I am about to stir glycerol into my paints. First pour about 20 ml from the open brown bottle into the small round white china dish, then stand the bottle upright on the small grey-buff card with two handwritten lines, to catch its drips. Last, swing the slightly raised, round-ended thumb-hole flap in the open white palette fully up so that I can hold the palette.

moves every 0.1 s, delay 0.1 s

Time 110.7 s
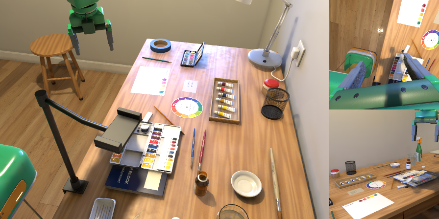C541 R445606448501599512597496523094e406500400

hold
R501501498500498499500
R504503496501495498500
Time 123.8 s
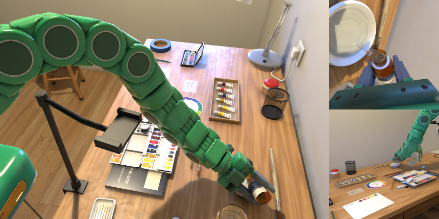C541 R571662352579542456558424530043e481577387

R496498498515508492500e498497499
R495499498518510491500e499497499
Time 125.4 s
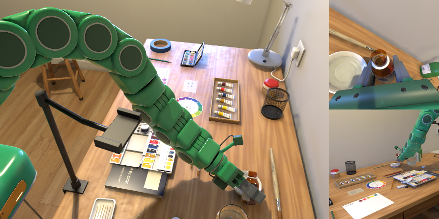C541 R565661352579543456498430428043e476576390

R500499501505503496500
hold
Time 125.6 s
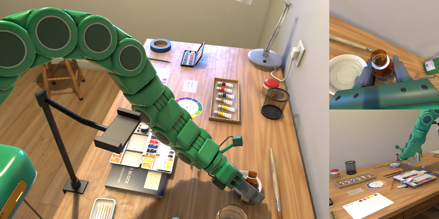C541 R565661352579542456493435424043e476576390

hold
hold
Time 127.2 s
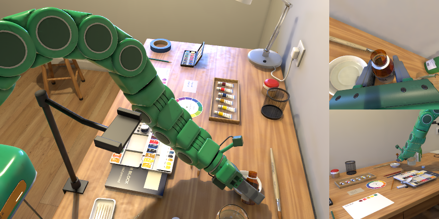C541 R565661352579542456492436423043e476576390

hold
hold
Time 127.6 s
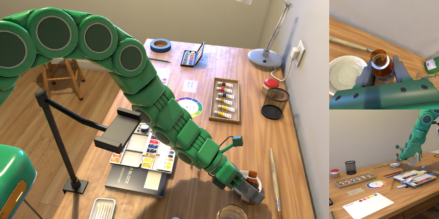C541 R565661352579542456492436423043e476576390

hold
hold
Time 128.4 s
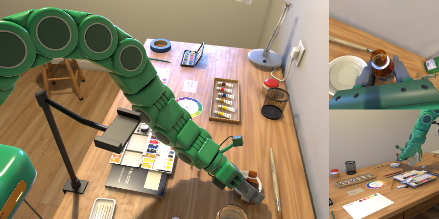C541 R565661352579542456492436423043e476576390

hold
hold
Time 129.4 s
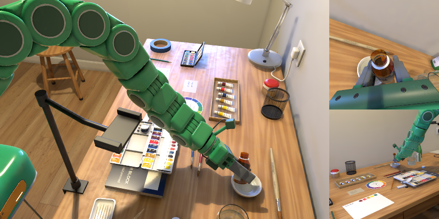C541 R561658369580545460491443418043e471573399

R489498554507500499500
R489499554508500499500
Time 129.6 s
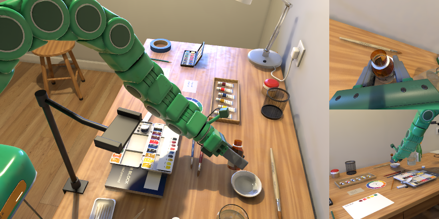C541 R559658381581546462490448415043e468572406

R489499554508500499500
R488500554508500498500
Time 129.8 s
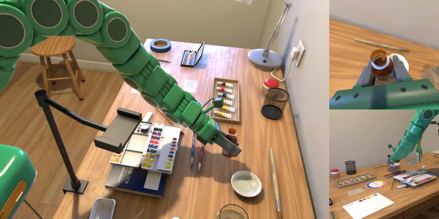C541 R557658392581547465489453412043e465571412

R488500554508500498500e488498526
R489500554508499499500
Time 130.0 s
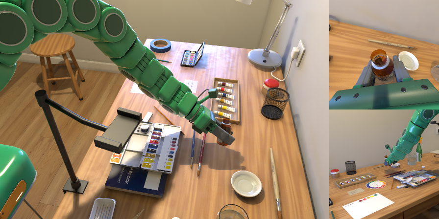C541 R554658404582548467488458410043e462570418

R489500554508499499500
R489500554508500498500
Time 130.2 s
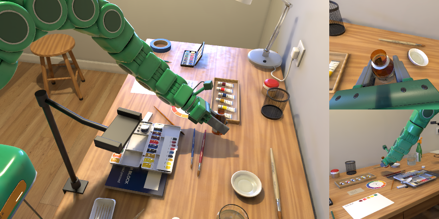C541 R552658416582549471489464408043e460570423

R488500554507500498500
R488500553507499498500
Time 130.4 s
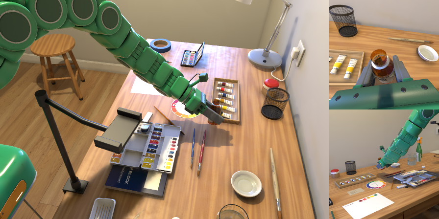C541 R550658428583550473488469406043e457570429

R489500553508499498500
R489500554508499499500
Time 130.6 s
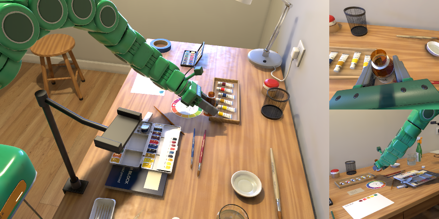C541 R547658439583550476488474404043e454572434

R489500555508499499500
R489501554508500498500
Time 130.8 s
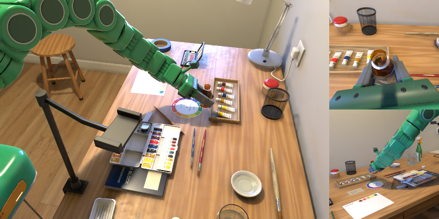C541 R544658451583551479488480403043e452573439

R489501554508500498500
R488503553508499498500
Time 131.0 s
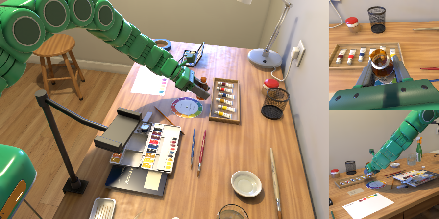C541 R542659462584551481487486402043e450575444

R489502555508499497500
R489504554508499498500
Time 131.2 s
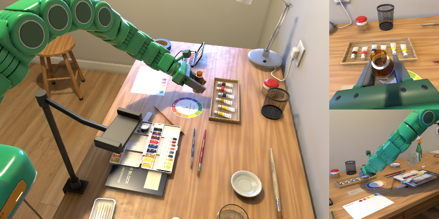C541 R540659474585551484487492401043e447578449

R489508552507499498500
R492515539505499498500e495525519
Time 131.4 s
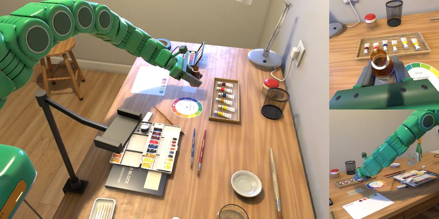C541 R537661485585551487487497401043e445582454

R495520526
R498521511
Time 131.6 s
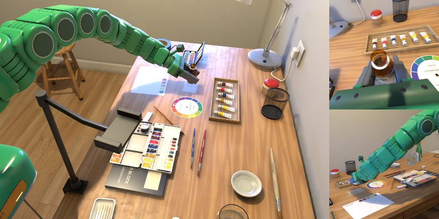C541 R536664493586550489487500401043e444587459

R500514503
R501508500
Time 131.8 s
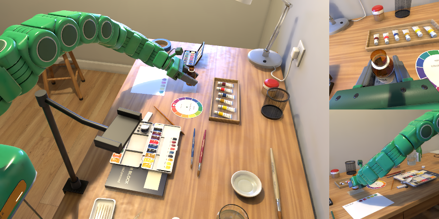C541 R535668495586550489487500401043e444592460

hold
hold
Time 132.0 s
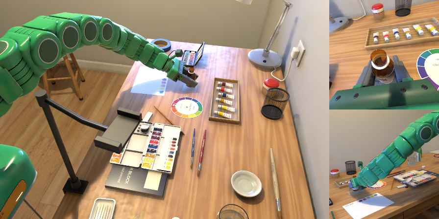C541 R535670495586550489488500401043e444594460

hold
hold
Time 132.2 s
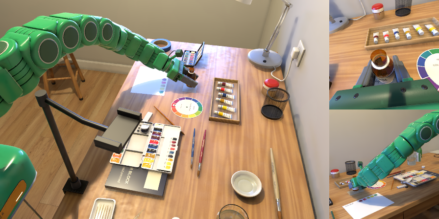C541 R535670495586550489488500401043e445594460

hold
hold
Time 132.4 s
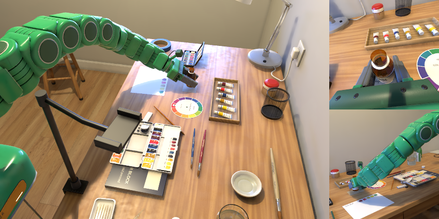C541 R535670495586550489488500401043e445594460

hold
hold
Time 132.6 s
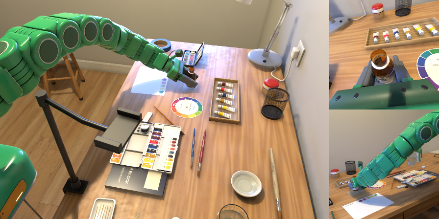C541 R535670495586550489488500401043e445594460

hold
hold
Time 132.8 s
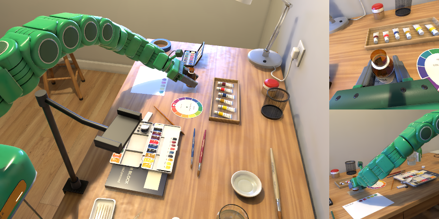C541 R535670495586550489488500401043e445594460

hold
hold
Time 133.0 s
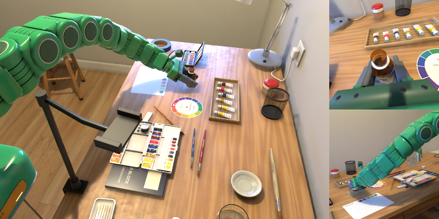C541 R535670495586550489488500401043e445594460

hold
hold
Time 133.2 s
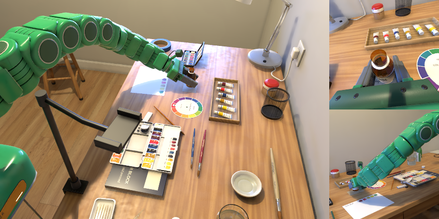C541 R535670495586550489488500401043e445594460

hold
hold
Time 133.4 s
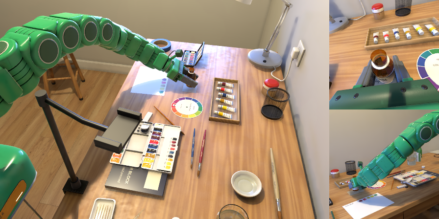C541 R535670495586550489488500401043e445594460

hold
hold
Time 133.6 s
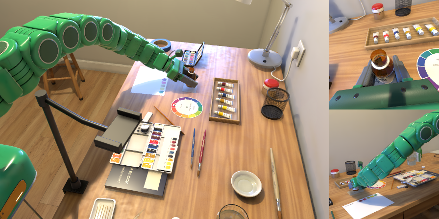C541 R535670495586550489488500401043e445594460

hold
hold
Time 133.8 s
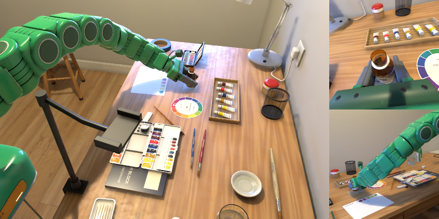C541 R535670495586550489488500401043e445594460

hold
hold
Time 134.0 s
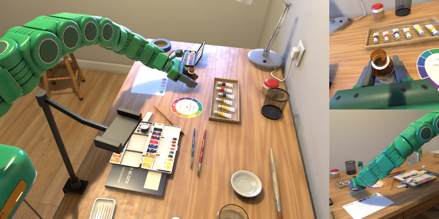C541 R535670495586550489488500401043e445594460

hold
R500501500
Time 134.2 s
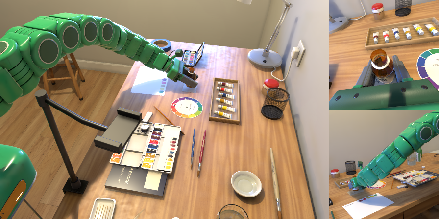C541 R535670495586550489488500401043e445594460

R500502500
R500503500
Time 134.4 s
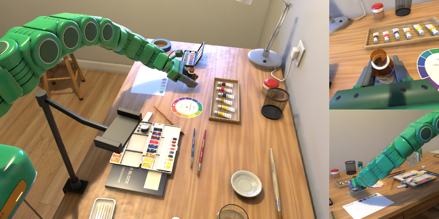C541 R535670495586550489488500401043e445594460

R500503500
R499503500
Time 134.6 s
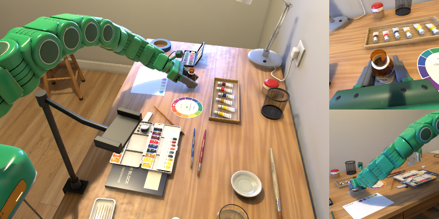C541 R535671495586550489488500401043e445595460

R499502500
R500502500
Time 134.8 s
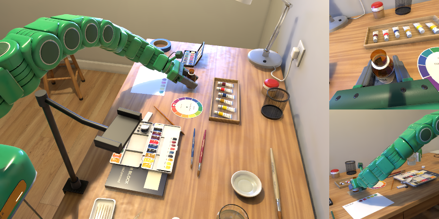C541 R535672495586550489488500401043e445596460

R500502500
R500499500
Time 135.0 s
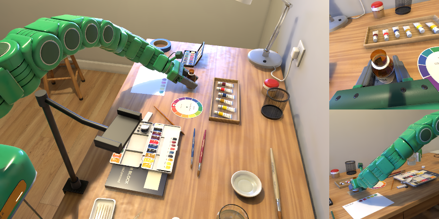C541 R535672495586550489488500401043e445596460

hold
hold
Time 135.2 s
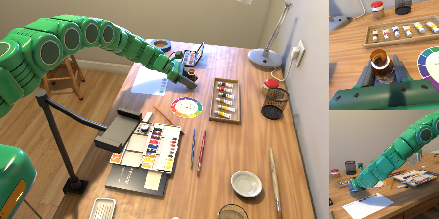C541 R535672495586550489488500401043e445596460

hold
hold
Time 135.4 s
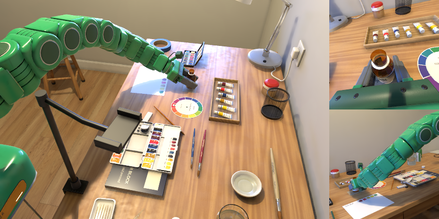C541 R535672495586550489488500401043e445596460

hold
R500500500500500500527
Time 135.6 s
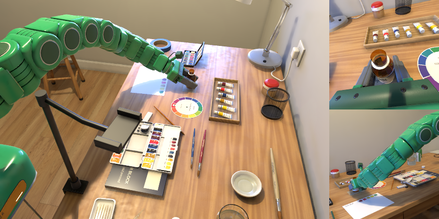C541 R535672495586550489488500401043e445596460

hold
hold
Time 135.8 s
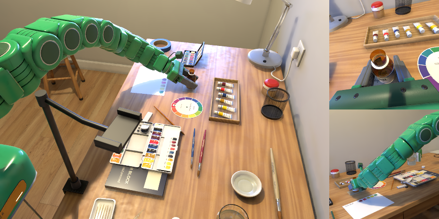C541 R535672495586550489488500401054e445596460

hold
R498499500
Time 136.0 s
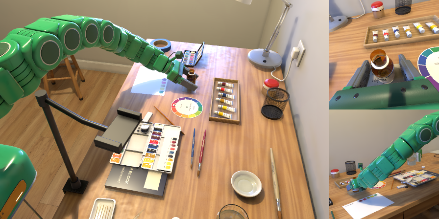C541 R535672495586550489488500401070e445596460

R491495501
R483489502
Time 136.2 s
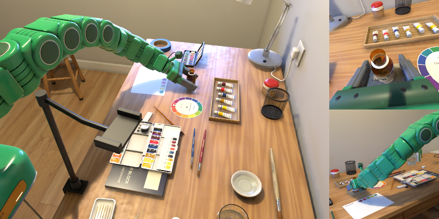C541 R535672495586550489488500401070e445596460

R475482504
R471477504
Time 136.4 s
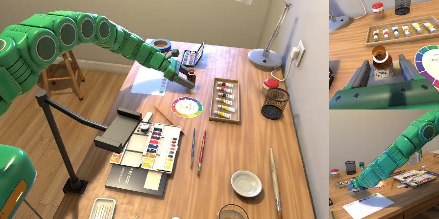C541 R530669496586550490488501401070e442593461

R474476503
R481480502
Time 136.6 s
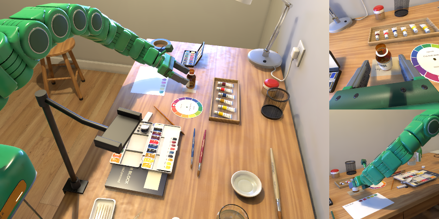C541 R524664496586550490488501401070e436588462

R490488501
hold
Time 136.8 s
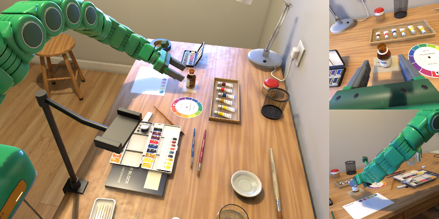C541 R521660497586550490488501401070e432583463

hold
hold
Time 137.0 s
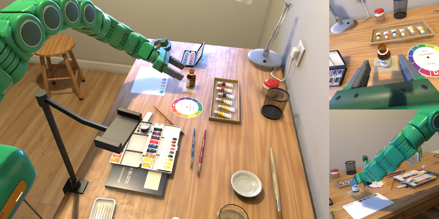C541 R520660497586550490488501401070e432582463

hold
hold
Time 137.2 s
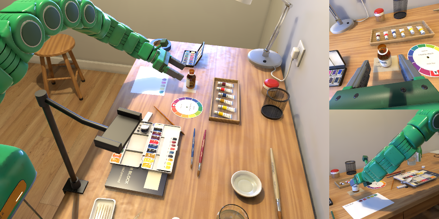C541 R520660497586550489488500401070e432582463

hold
hold
